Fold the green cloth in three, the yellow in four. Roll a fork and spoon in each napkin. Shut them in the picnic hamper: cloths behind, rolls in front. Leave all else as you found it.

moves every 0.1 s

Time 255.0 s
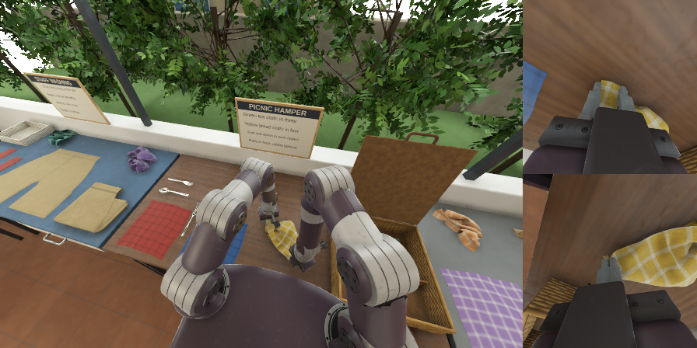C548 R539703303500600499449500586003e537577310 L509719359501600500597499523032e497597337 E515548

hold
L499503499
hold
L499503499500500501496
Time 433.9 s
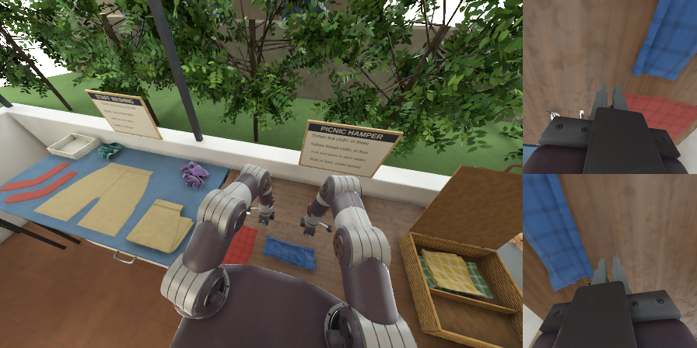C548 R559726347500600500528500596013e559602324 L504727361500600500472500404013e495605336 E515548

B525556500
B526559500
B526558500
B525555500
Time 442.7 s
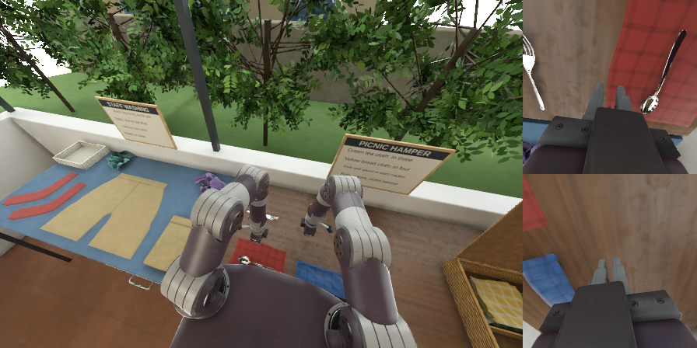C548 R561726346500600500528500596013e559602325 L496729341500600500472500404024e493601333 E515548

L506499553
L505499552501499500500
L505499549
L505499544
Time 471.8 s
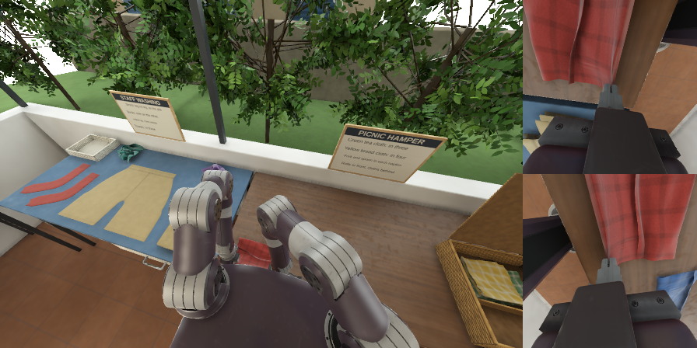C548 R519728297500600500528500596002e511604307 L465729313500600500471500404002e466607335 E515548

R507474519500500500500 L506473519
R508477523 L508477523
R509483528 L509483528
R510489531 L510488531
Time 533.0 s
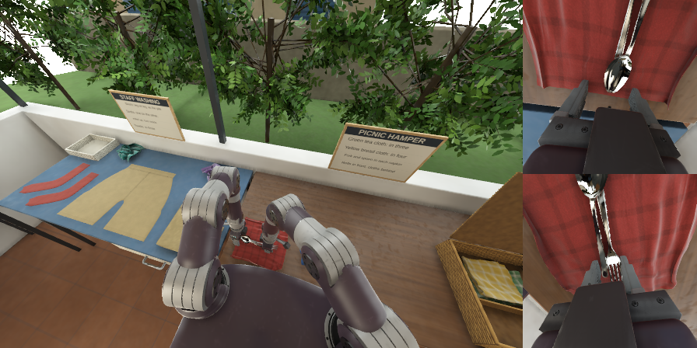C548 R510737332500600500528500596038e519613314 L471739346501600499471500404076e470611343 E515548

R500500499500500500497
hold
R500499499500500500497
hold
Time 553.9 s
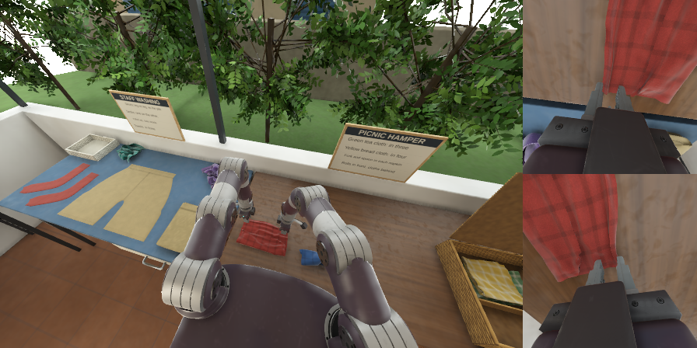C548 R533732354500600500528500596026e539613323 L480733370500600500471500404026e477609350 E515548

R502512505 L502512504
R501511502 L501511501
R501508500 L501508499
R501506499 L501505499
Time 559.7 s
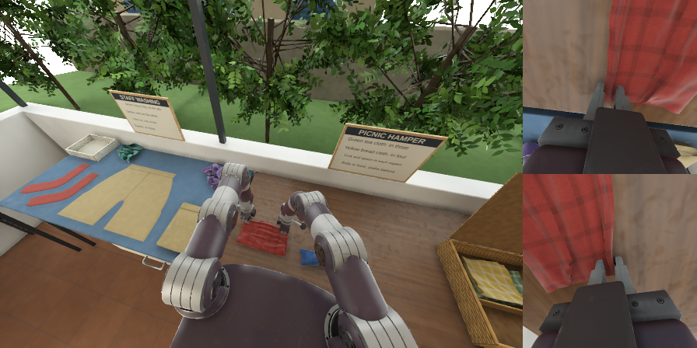C548 R533738356500600500528500596022e539620323 L481739372500600500471500404022e477615350 E515548

R501500499500500500495 L500500500500500499494
hold
hold
hold
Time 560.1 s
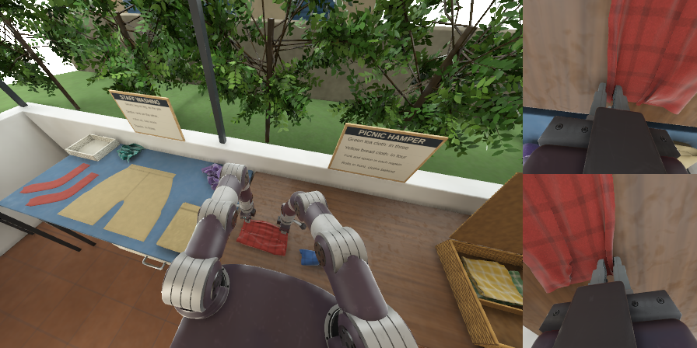C548 R533738356500600500528500596017e539620323 L481739372501600499471500404016e477615350 E515548

R500500499501500500496 L501500499501500500496
hold
L500500499500500500500
hold
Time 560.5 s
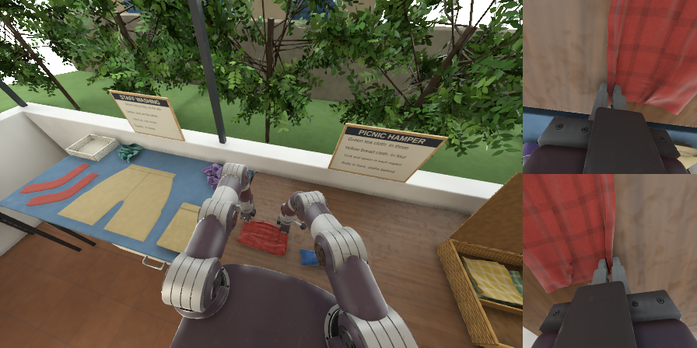C548 R533738356500600500528500596013e539620323 L481739372501600500471500404012e477615350 E515548

R500500499500500501494 L500500499500500500494
R500500499500500501494 L500500499500500500494
R501500499500500500495 L501500499500500500495
hold
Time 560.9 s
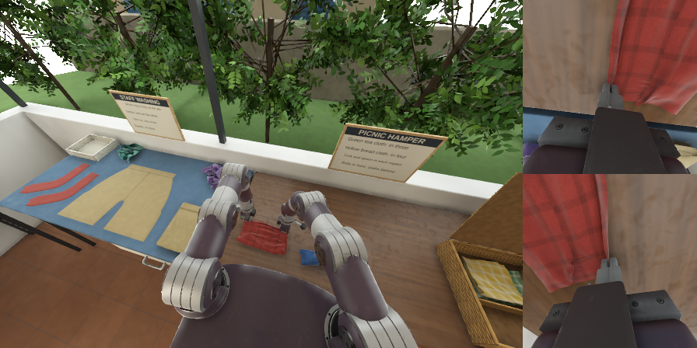C548 R533738356500600500528500596002e539620323 L481739372501600499471500404002e477615350 E515548

hold
hold
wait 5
R500499499 L500499499501500500500
R500497499502500500500 L500497499502500500500
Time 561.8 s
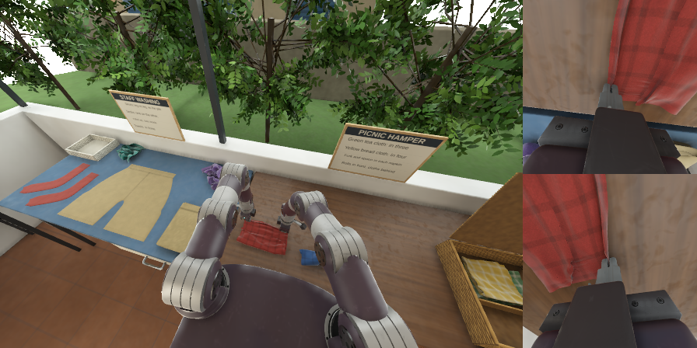C548 R533738356500600500528500596002e539620323 L481739372501600500471500404002e477615350 E515548

R501493498503500501500 L500493498503500499500
R501489497504500501500 L500490496504500499500
R500488495505500501500 L501489495505500498500
R500489495506500501500 L498489494506500500500
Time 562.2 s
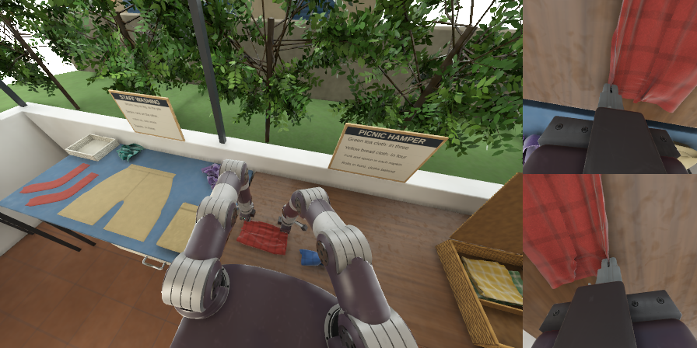C548 R533734354499600507528494596002e539614322 L481736371502600507471507404002e477611350 E515548

R500489495507500501500 L493488495507500501500
R499487494508500501500 L496487493508500499500
R499481490511500502500 L499482488511500496500
R498477484512500502500 L498477483513500496500
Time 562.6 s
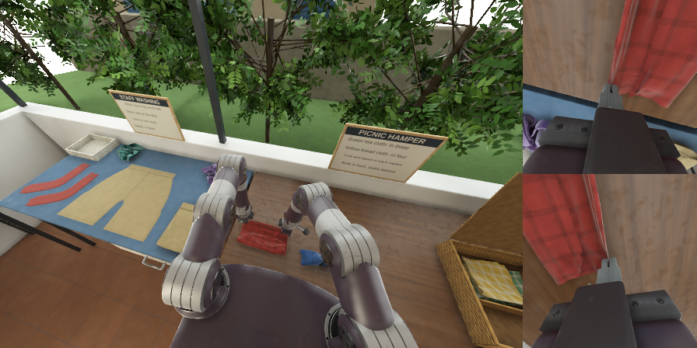C548 R532728351496598521529481594002e539607320 L479729367505598520472521406002e476604349 E515548

R496475480510500502500 L495474480511500498500
R495476478507500502500 L493476478507500499500
R494479476504500502500 L493480477504500499500
R494483476502500502500 L493483476503500500500
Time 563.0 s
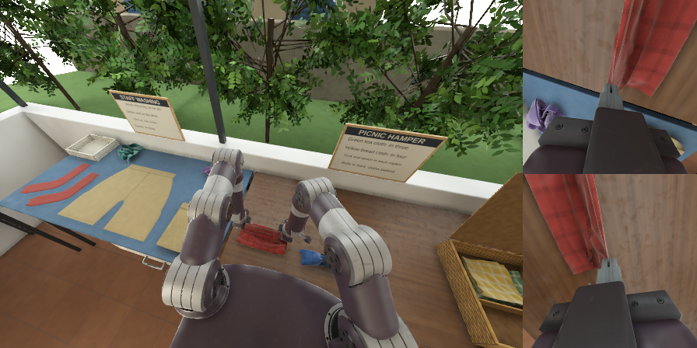C548 R529718343493595530529474592002e536596317 L476720359507595529472530409002e474596348 E515548

R495487477 L493486477
R495489479 L494489480
R496492483 L495492484
R498494488499500501500 L496494488
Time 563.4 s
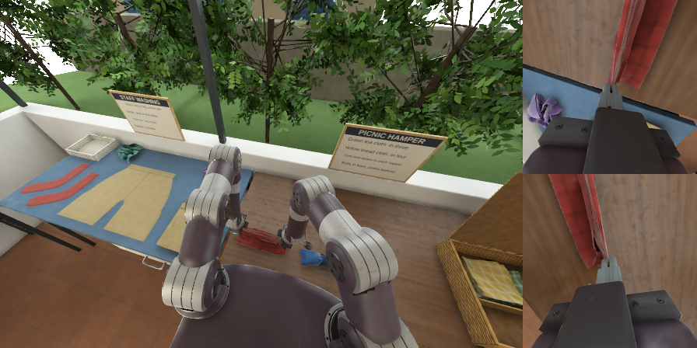C548 R527714335492595530529473592002e533591314 L474716351506595530472531409002e473592347 E515548

R499497493 L498496493
R500498495 L499498496
L500499498
hold
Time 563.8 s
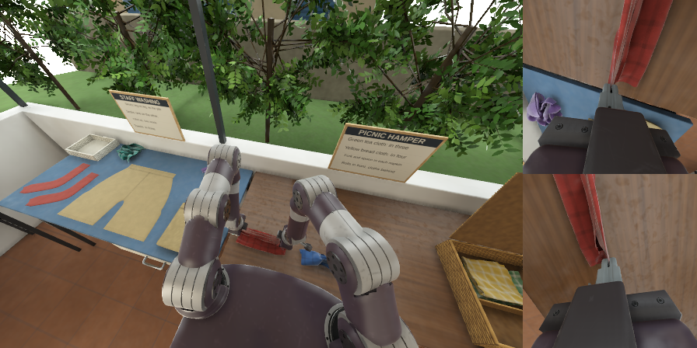C548 R527713334491595530530474592002e533590313 L474715350506595530472531409002e473592347 E515548

hold
hold
hold
hold
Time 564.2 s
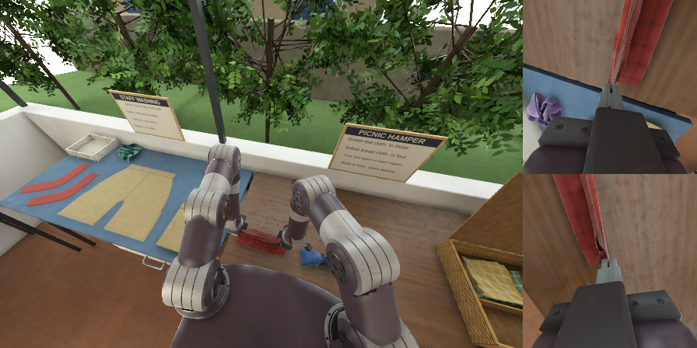C548 R527713334491595530530474592002e533590313 L474715350506595530472531409002e473592347 E515548

R501498498 L499498498
R500497496 L499496496500499501500
R499495493499500500500 L498494494499499501500
R499493491498500500500 L498493491
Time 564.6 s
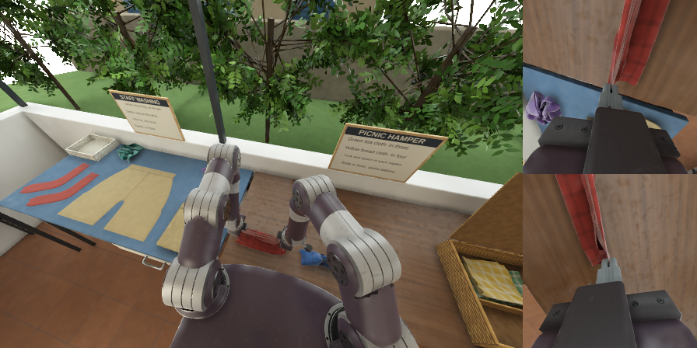C548 R526712332491595529530475592002e533589312 L473713348505595529472530409002e473590346 E515548

R498493490498500500500 L497493490498500501500
R498494489498500499500 L497494490
R499495490498500499500 L497495491
R499497494 L498497494499500500500
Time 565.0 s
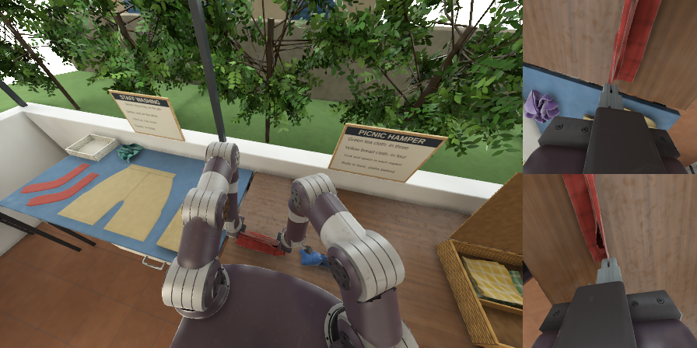C548 R525709329491596527529477593002e531585311 L472711344505596528472528408002e472588346 E515548

R500499496499500500500
hold
L500500499
hold
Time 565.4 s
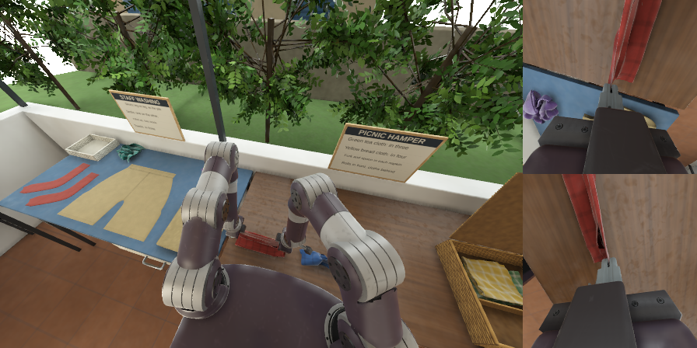C548 R525709328491596526529477593002e531585310 L472711344505596527472527408002e471588346 E515548

hold
hold
hold
hold
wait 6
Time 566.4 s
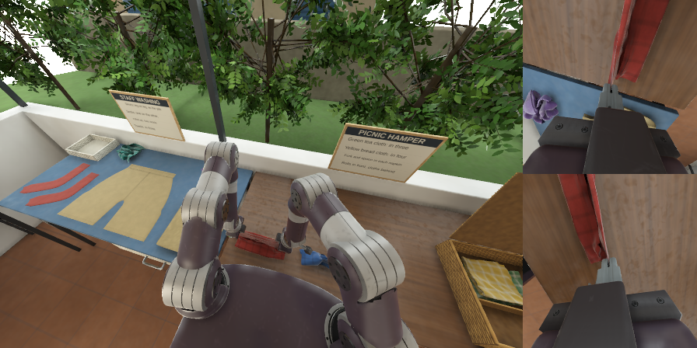C548 R525709328491596527529477593002e531585310 L472711344505596527472527408002e471588346 E515548

R501501497 L499500497
R500501494499500500500 L498501494
R499503490498500500500 L497503491499500501500
R498505487498500500500 L497505488498500501500
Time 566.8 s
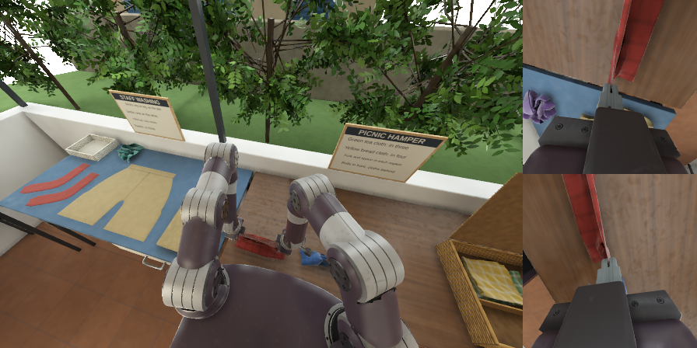C548 R525710326491596525529478593002e530585310 L471712342505596526472526408002e471589346 E515548

R497509484497500500500 L496508485497499501500
R496513481496500499500 L495512482497499501500
R495518480495500499500 L494518481496500501500
R495523479495500499500 L494523480495500502500
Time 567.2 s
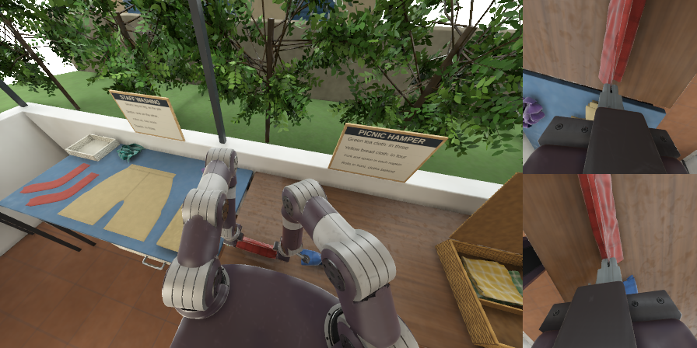C548 R522716319492598520529483594002e526590310 L469718335504598521472521406002e470595348 E515548

R496526480494500498500 L494526481494500502500
R496527482493500498500 L495527482494500502500
R496526483493500498500 L495526484493500501500
R497525484493500497500 L496524485493500501500
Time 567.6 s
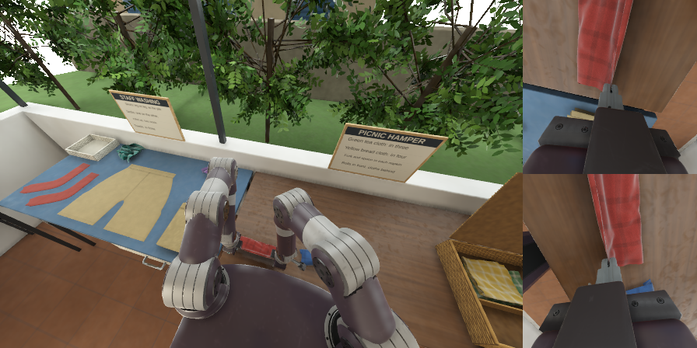C548 R520727312494599511529491595002e521600310 L467729328502599512471512405002e469607349 E515548

R498522486493500497500 L496521487493500501500
R498518488493500497500 L497517489493500501500
R499513490494500497500 L498513491494500501500
R499510492495500498500 L499509493495500501500
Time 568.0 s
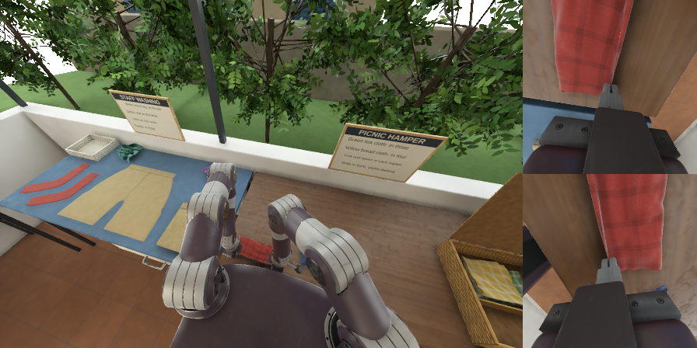C548 R519734308499600503528498596002e518607310 L466736324502600503471503404002e467613349 E515548

R500507495497500499500 L499506495497500501500
R500504496498500499500 L499503497498500501500
L500501498
R501501498 L500500499
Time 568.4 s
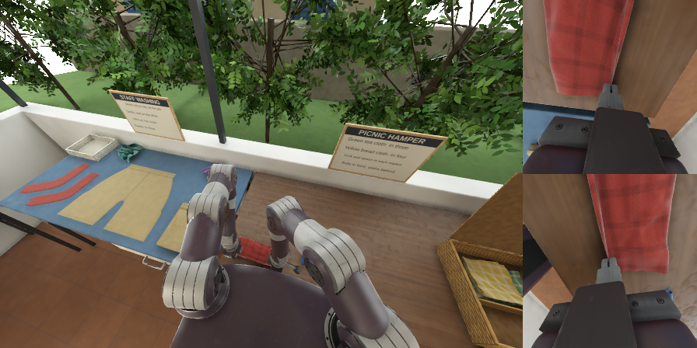C548 R519735307500600501528499596002e517609310 L466737323501600500471500404002e467615350 E515548

hold
hold
R500500496 L499501496
R499502493 L499502493
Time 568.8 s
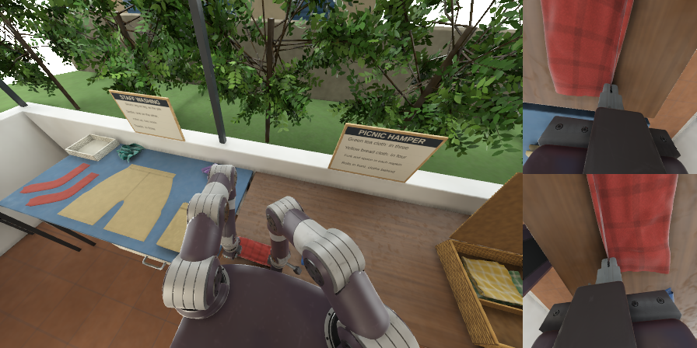C548 R519736306500600501528500596002e517610309 L466738322501600500471500404002e467615349 E515548

R499502492 L498502492
R499501492500500500512 L498501493500500500512
hold
L500499498
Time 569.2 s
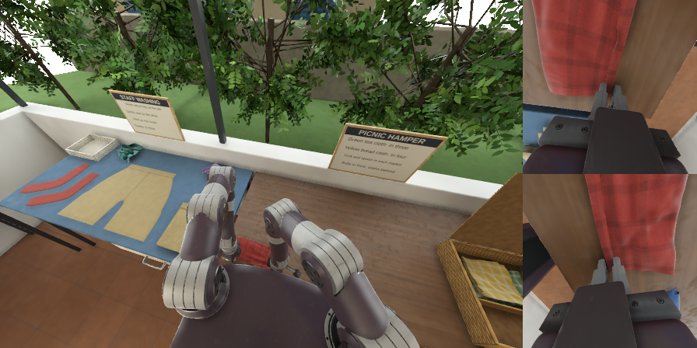C548 R518737304500600500528500596014e515610308 L465738320501600500471500404014e466617349 E515548

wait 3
R500500499
hold
hold
R501499499
hold
hold
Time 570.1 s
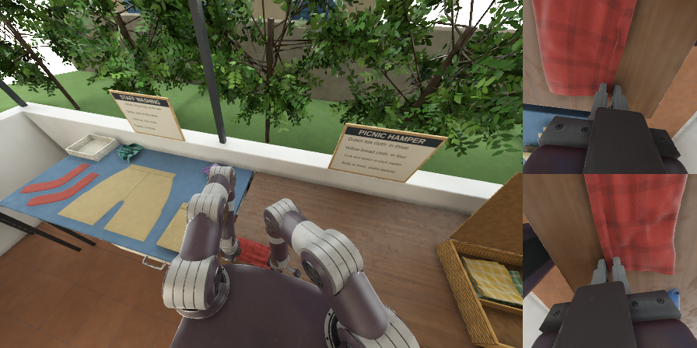C548 R518737304500600500529500596014e515611308 L465738320501600500471500404014e466617349 E515548

R500497498 L500497498
R500494498 L500494498
R500490498 L500490498
R501486499500500500517 L500486499500500500517
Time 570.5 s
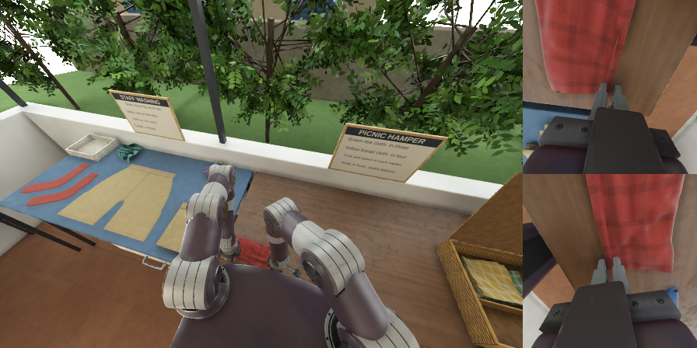C548 R518735304500600500529500596014e515608308 L465736320501600500471500404014e466615349 E515548

R504481504 L501481504
R508479511500500500533 L502479512500500500530
R513484522 L504483524
R517490529499500500515 L506489533500500501515
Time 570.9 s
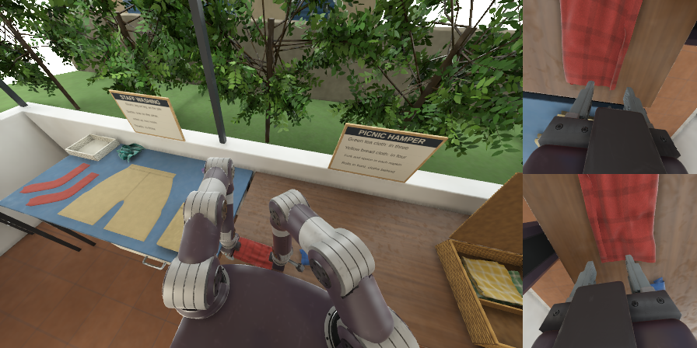C548 R521727309500600500528500596056e520601311 L465729325501600500471500404056e466606350 E515548

R517496530 L507495533
R514500524500500500505 L506499527500500500505
R509502516 L504501518
R505501510 L503501510
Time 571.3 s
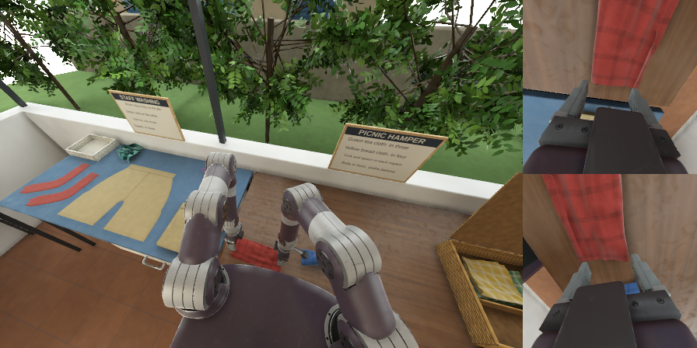C548 R527727319499600500529501596076e528600315 L467728337501600499471500404076e468601349 E515548

L502501504
hold
hold
hold
